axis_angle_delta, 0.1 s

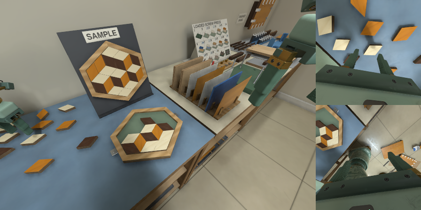R 379 -256 280, 0 0 -100, 0 -100 0, 110. L 509 466 61, -1 0 -100, -16 -99 0, 55. Base. Camera 222 -6 420, 73 -5 -68, -7 -100 0

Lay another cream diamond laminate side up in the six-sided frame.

right position: 0.0 0.0 0.0
left position: 0.4 4.6 -0.2; rotation: 0.04 0.00 -1.00 8.8
base: 0.0 0.0 0.0
